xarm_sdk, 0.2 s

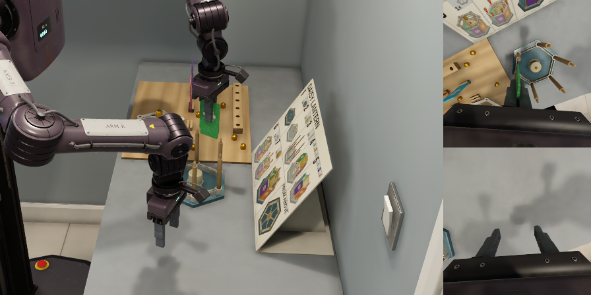R 481 -232 95, -1 0 -100, -19 -98 0, 64. L 506 130 196, 1 0 -100, -35 -94 0, 2. Base. Camera 768 -1345 1123, -12 82 -57, 98 18 4
right.set_servo_cartesian([481.2, -231.8, 95.3, -179.9, 0.4, -11.2])
right.set_gripper_position(491)
left.set_servo_cartesian([506.4, 130.1, 196.3, -179.9, -0.3, -20.2])
left.set_gripper_position(17)
base.move(0.0, 0.0, 0.0)

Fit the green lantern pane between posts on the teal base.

right.set_servo_cartesian([481.3, -231.7, 95.2, -180.0, 0.4, -11.2])
left.set_servo_cartesian([507.3, 130.7, 176.0, -179.9, -0.4, -20.2])
left.set_gripper_position(0)
